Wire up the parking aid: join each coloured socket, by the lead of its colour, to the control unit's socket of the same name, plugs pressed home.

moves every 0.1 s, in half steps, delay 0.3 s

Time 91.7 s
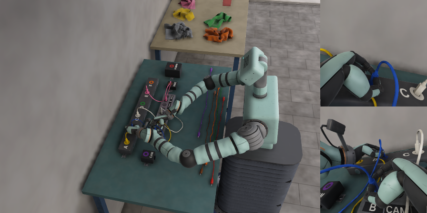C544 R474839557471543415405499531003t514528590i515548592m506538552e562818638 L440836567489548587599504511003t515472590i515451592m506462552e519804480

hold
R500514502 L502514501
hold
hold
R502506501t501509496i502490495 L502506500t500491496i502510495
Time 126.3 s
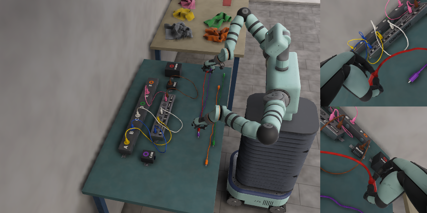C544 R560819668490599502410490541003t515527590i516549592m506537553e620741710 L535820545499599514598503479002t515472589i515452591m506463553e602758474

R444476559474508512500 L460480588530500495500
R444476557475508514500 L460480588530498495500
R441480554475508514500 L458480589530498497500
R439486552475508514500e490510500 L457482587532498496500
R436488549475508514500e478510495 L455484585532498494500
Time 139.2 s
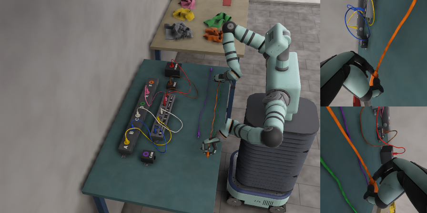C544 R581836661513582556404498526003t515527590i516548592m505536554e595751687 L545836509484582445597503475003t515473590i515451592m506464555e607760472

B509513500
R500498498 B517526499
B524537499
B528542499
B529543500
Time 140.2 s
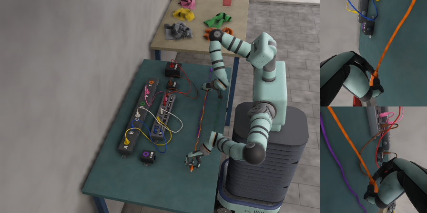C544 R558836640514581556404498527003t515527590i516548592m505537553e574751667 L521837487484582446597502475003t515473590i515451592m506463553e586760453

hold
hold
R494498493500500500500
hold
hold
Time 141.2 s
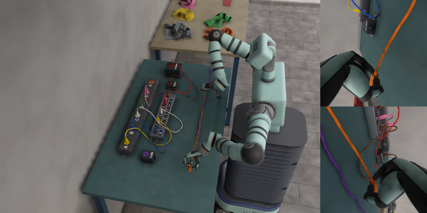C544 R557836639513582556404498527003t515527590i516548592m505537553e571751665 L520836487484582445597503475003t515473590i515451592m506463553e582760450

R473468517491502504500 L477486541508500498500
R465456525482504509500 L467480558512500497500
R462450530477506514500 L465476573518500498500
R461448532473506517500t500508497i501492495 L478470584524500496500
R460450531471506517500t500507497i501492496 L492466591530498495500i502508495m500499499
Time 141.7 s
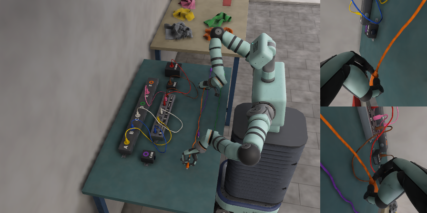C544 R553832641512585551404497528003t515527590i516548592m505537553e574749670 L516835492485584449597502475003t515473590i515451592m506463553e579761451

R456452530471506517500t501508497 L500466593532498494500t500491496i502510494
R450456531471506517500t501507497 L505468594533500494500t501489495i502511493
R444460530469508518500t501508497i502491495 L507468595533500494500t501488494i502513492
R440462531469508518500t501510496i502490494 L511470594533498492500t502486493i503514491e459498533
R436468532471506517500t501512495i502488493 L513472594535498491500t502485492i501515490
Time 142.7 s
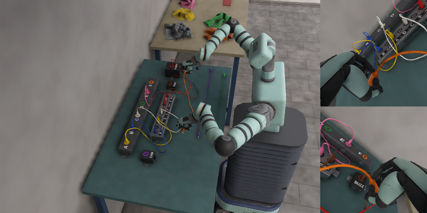C544 R521811656487599499411488545003t513528590i516548592m505537553e601752697 L515820544497600503598504479003t514472589i516452592m505462552e556764465

R427500522469508518500 L482476593533500494500
R429500522470506520500e478526493 L481476591533500494500
R429502520470506520500 L475478589532498494500
R428502518469508518500 L466482587532498494500
R429502520471508517500 L455490583533500494500
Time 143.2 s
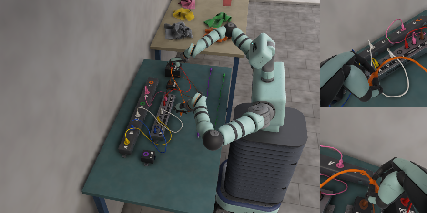C544 R500810663470592473416489554002t513528590i516548592m505537553e599760697 L512814572504594534598503481003t514472589i515452591m505462552e545768477

R427502520471508517500 L443492578534500496500
R428508518469508518500 L433498570534498496500e478542553
R430514515469506518500 L430508565534498496500
R437532514469506518500 L436532557532498496500
R449548509469508516500 L447554544532496494500
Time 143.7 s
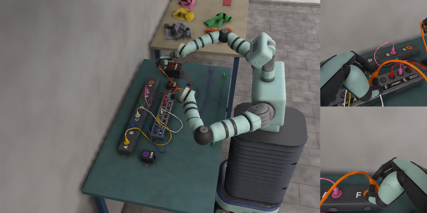C544 R479810669454575452422492562002t513528590i516548592m505537553e590768694 L500810596510579560598501483003t514472589i515452591m505462552e536777491

R470558505473508515500 L467570525530496495500
R487558499479506514500 L485576508524498498500
R499552494487504507500 L498568499516498500500
R502546493493502504500t504511495i502488492 L501554496508498500500t503487494i503513491
R505538495t503507497i501492495m500501499 L501542496t503492497i502510494
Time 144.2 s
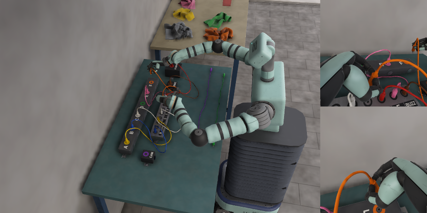C544 R465821673441552438427498568002t513528590i516548592m505537553e581782687 L486823610513558580599499485003t514472589i515452591m505462552e534793503

R505528497t503506498 L501530498t502495499i501507496
R505514495 L502516500
Lt501493498
Lt501493497
hold
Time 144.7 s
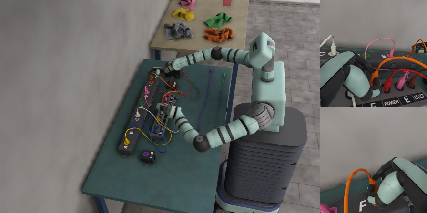C544 R464832672439548436427499569004t515527590i515548592m505538552e580794683 L486835609512554583599500485004t515473590i515452592m505462552e538806504

hold
hold
L503496497
L503496495
hold
hold
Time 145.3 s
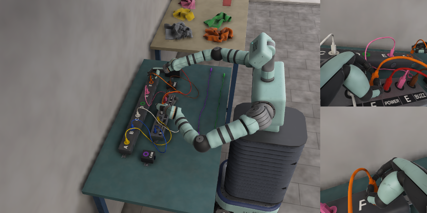C544 R464832672439548436427499569004t515527590i515548592m505538552e580795683 L486835610512554583599500485004t515473590i515452592m505462552e538806504

R507502494499500504500 L502504501504500501500
R507506494500500508500 L503510503507500502500
R507508494 L503512503t501492496i502508496
R505508495 L502510500500500502500
R505506497 L503508497
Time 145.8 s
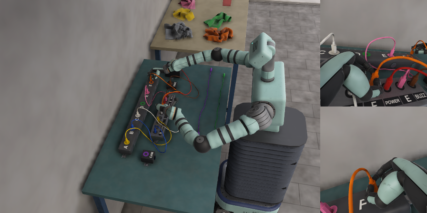C544 R464833672439546436427498569004t515527590i515548592m505538552e580796683 L486836609512552584599501485004t515473590i515452592m505462552e538807504

R505504497t500509497 L503506495
R505504495t500510496i502490495m500499501 L501504496t500491496i500509495
R505506497t500512495i502489493 L500504498t500490496i500510495
Rt501513494i503487492 Lt501488495i502512493
Rt501515493i502486491 Lt501486494i503513492
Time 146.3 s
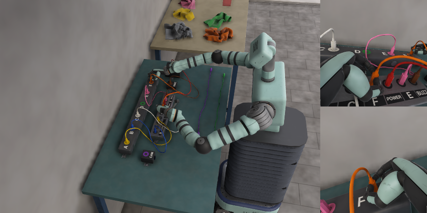C544 R465835672438545436427497569004t515527590i515548591m505538552e581800682 L486839609511552585599502485003t515473590i517452592m506462552e539810504

Rt501516492i502485490 Lt501485493i503515491
Ri503485490 Lt502483491i504516489
hold
Lm500501506
Lm500500507
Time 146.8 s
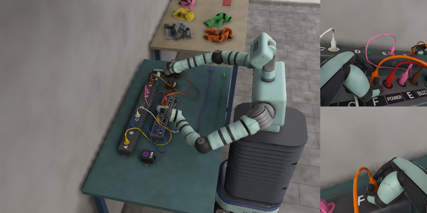C544 R465835672438545436427497569003t515528590i515548591m505537553e581800682 L486839609511552585599502485003t515472590i515452592m506462552e539810504

Lm500499507
Lm500501505
Lm500503503
Lm500503502
Lm500503502
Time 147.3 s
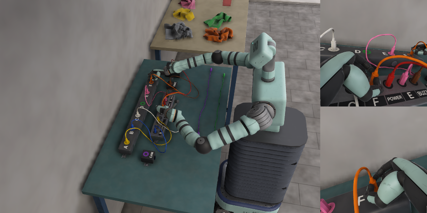C544 R465836672438545436427497569003t516528590i515548591m505537553e581800682 L486839609511552585599502485003t516472590i515452592m506462560e539810504

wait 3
R503504495t501516492i504484489 L501504498m500502504
R500508494 L501506498
R500512494 L503512497
R503516495t500516492 L501516498
R503520497 L502518500
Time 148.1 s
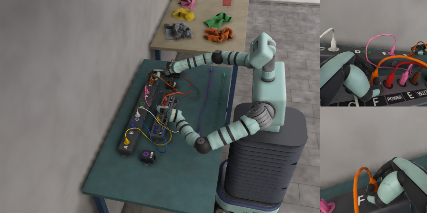C544 R465836672438545436427497569002t516528589i515548591m505537553e580801681 L486839609511552585599502485000t516472590i515452592m506468565e539810504

R503522497 L502518500
Rt501516492
hold
hold
R503502497500500500500t500508497i502491496 L502506500500500498500t500491496i502509495
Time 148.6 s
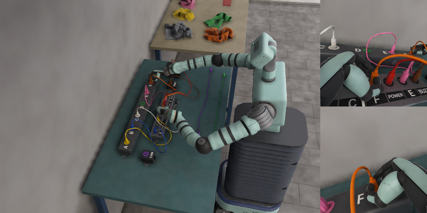C544 R464838671437545436428496569002t516528589i515548591m505537553e580804679 L486841609511551585599503485000t516472590i515451592m506469568e540811505

R505496497t499500500i500499500 L504498499502500500500t499500500i500501500
R503494495t500499500i499500500 L504496499t500501500i500499500
R505490495t500499500i499501500 L504492499t500502500i499499500
R508472498t500498500i500502499e498460515 L503478495t500502500i499498500
R513454503502500500500t500497501i500502499e506456523 L502460491500500500500t500503500i499498500e489466488
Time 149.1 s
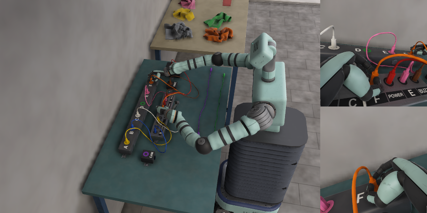C544 R465837671437545437428496569003t516527589i516549592m505537553e580803680 L486841609511551585599503485000t516472590i516451592m506469568e540811504

R523442511507500496500t499495501i499506500m500499503 L502452483494500501500t499506501i499494499m500499500e486452485
R531436515513498495500t499497501m500500505 L502450477488502503500t499503500m500496497
R539434525520494489500t499499500m500500505 L501448471480502503500t499501500i500497499m500497498
R546434536527494485500m500500505 L498446466472500505500t499499500m500498498
R557440539531494484500m500500504 L496444460468500506500m499498498
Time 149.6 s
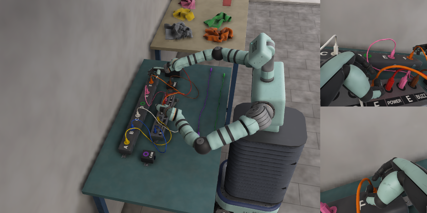C544 R465831673438546437427496569007t516524590i515551591m505537553e583795686 L486835608511552585599503485005t516476590i515448592m506469568e538806501

R567450539531492482500t499500500m500500503 L498444457467500506500
R577462535531492482500m500500502 L505448453467500506500m500498498
R583476529531492482500 L513452452467502506500m500499499
R588488523531492482500 L526462454467502506500
R590494521531492482500 L541474457466500504500
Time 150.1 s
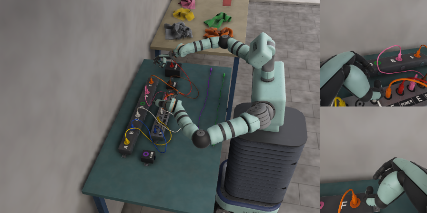C544 R477815683447567448424489564012t515522590i514556592m505537561e594779697 L484822598509570571599504484011t514478590i515444591m505465564e535786495

R590496521530492480500 L552486460466500504500
R590496521530492480500 L559496465467500506500
R590498521531492482500 L560504469467500506500
R589500519531492482500 L560510469466500504500
R589502519530494480500 L559516471466500504500e500472508
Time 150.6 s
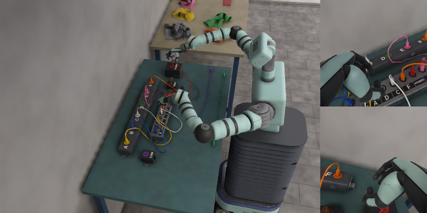C544 R503812692464588470417484554012t514522590i514556592m505537562e612769705 L493812584504590542598504483011t514477590i515444591m505463562e537771490

R588508521530494480500 L557522471467502506500e498476515
R585516520530492480500 L555526472467502506500
R585522518530492480500 L555530474466500504500
R583530519531492482500 L555532474466500504500
R581538519531494482500 L555532474466500504500
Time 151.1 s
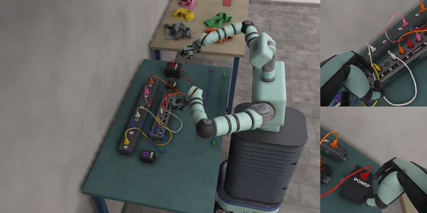C544 R528813699480598496412484544012t514522590i514556592m505537562e630761707 L508816575497599512598505481011t514477590i515444591m505463562e538763490

R581540517530494480500 L556532476467500506500
R581542517530494480500 L555534474467500506500
R579544518531494482500 L553538474468500504500
R574544517531494482500 L550540475468500504500
R567548514529494483500 L544544479467500506500
